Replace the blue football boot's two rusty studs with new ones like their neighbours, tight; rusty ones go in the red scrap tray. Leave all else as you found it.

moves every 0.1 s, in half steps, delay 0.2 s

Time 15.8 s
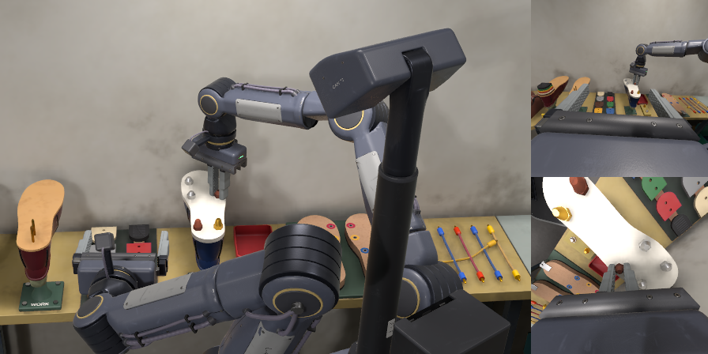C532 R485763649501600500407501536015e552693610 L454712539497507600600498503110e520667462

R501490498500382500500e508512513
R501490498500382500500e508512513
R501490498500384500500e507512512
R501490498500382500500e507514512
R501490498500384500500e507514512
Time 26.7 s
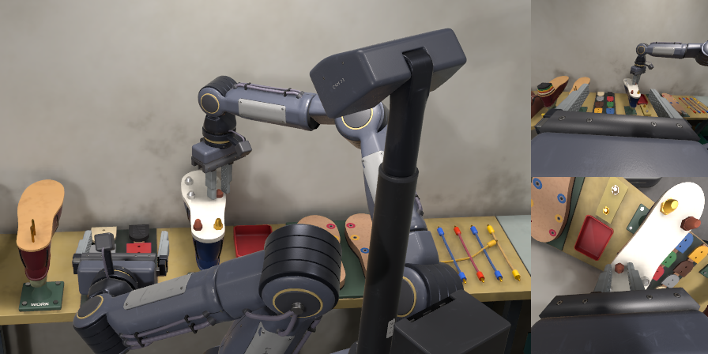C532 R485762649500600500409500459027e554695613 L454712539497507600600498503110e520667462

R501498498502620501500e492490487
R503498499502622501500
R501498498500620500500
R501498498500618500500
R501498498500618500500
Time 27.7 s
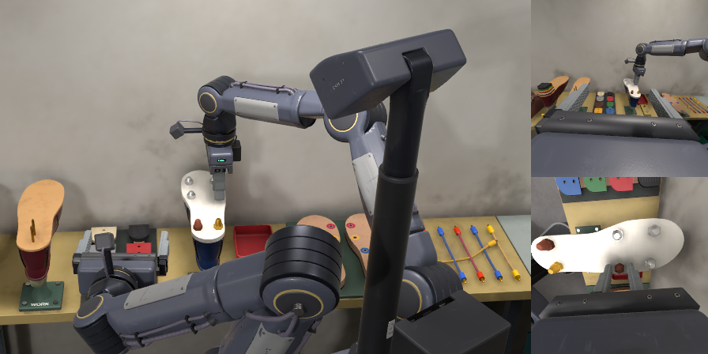C532 R485762649500600500495500600027e548689606 L454712539497507600600498503110e520667462

R503498499500500500500
hold
R503498499502474501500
R503496499502428501500
R503494499500394500500
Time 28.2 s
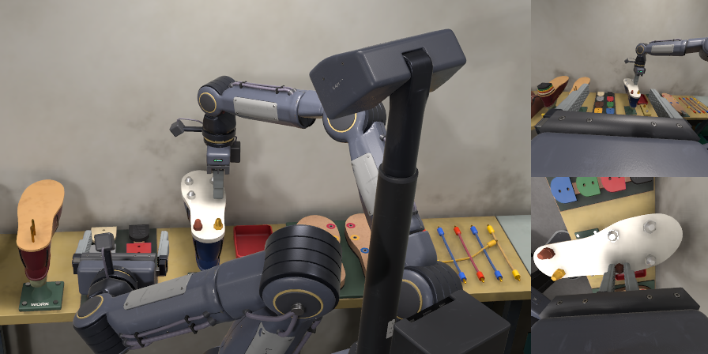C532 R485762649500600500490500599015e549689606 L454712539497507600600498503110e520667462

R503494499500382500500
R503492499502382501500
R503492499502380501500e513512516
R503490499500380500500e514516519
R503490499500382500500
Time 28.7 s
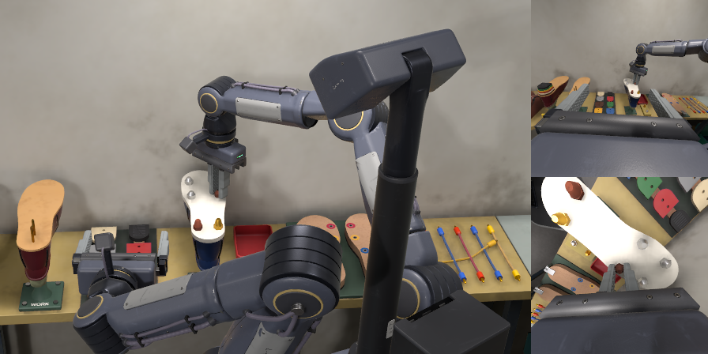C532 R485762649500600500409500542015e552692609 L454712539497507600600498503110e520667462

R500490500500382500500
R500490500500380500500
R500490500501382503500
R500490500501382503500
R500490500500382500500e509516515
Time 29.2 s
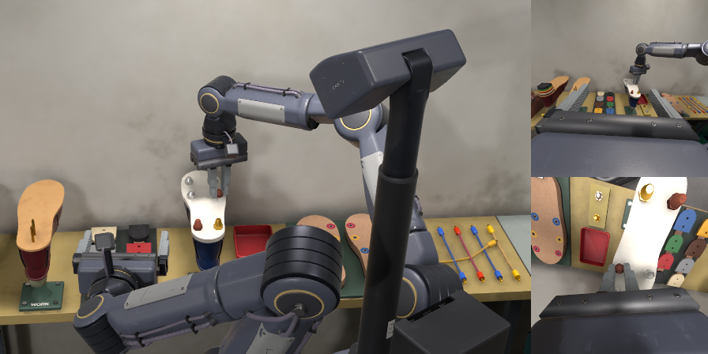C532 R485762649500600500421500439015e554695613 L454712539497507600600498503110e520667462

R500490500500378500500e508520517
R500490500502378501500
R500490500502380501500
R499492497500380500500
R499492497500380500500
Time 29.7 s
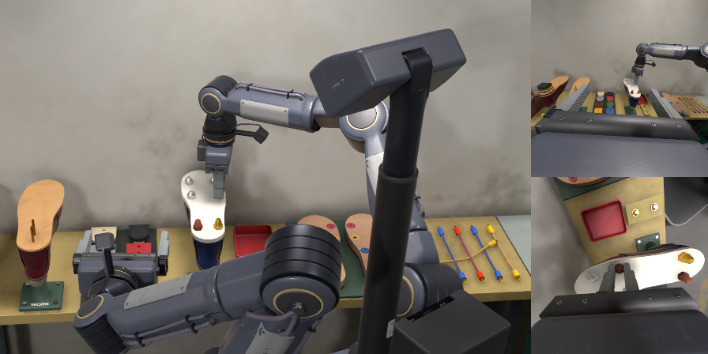C532 R485762649500600500517500401015e556699617 L454712539497507600600498503110e520667462

R499492497499380502500e505516511
R499492497499382502500e506518513
R499492497500380500500e505518511
R499492497500380500500e502516508
R499492497499382502500e502514508
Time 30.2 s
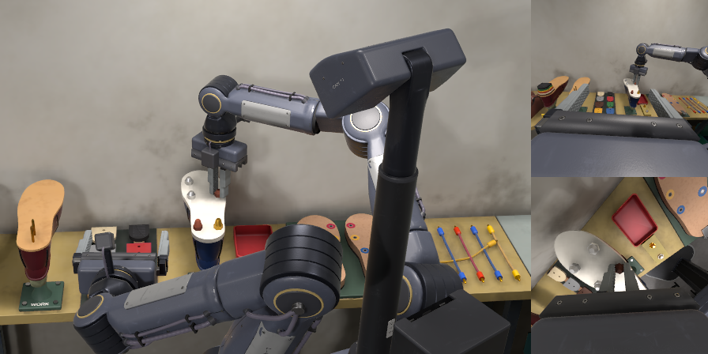C532 R485762649501600500598499480015e557703620 L454712539497507600600498503110e520667462

R502492497499380502500e503514509
R502492497500404500500
R502492497500450500500
hold
hold
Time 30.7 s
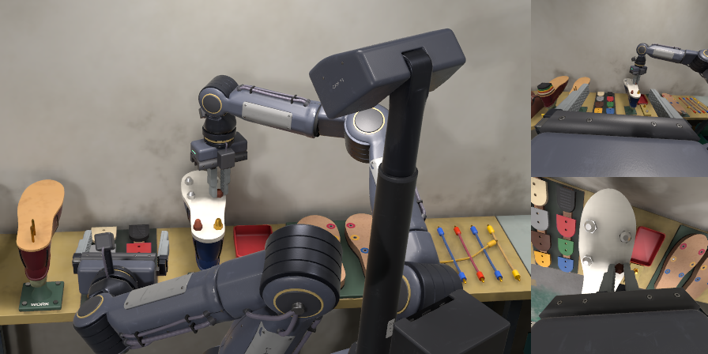C532 R485762649500600500585500552015e558706622 L454712539497507600600498503110e520667462

R502492497500500500512
hold
hold
hold
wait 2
R500502500500508500500
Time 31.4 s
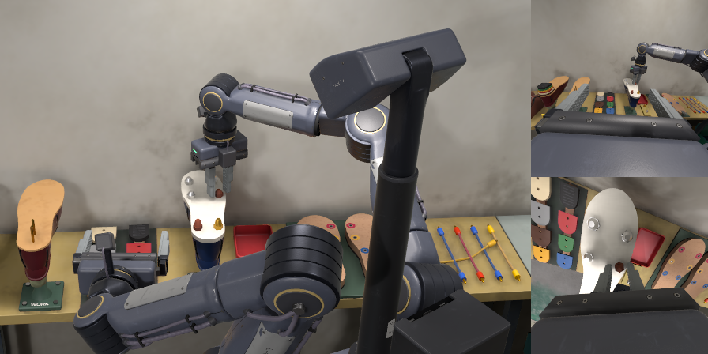C532 R485761649500600500585500552027e558706621 L454712539497507600600498503110e520667462

R501500498500548500500
R501500498500592500500
R501502498500614500500e496490492
R503502499500622500500
R503500499500620500500
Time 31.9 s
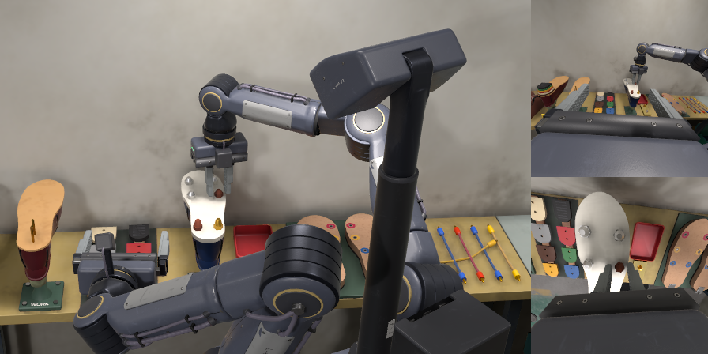C532 R485762649500600500599500511027e558704620 L454712539497507600600498503110e520667462

R501498498500618500500
R501500498500620500500e494490494
R501500498500622500500
R501500498500620500500
R501498498500618500500
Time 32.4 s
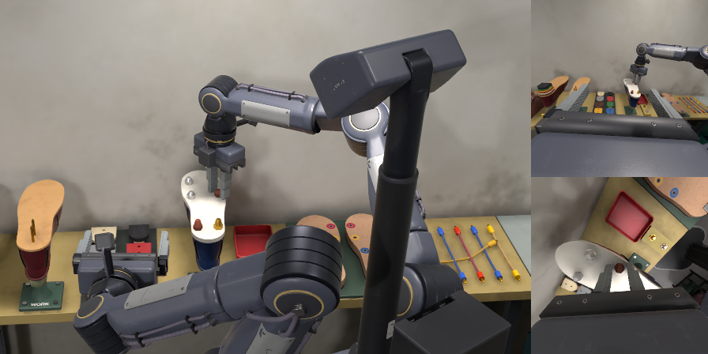C532 R485762649500600500545500411027e557700618 L454712539497507600600498503110e520667462

R501496498500620500500
R501498498500620500500e494490491
R501498498500618500500
R501498498500618500500
R501498498500622500500
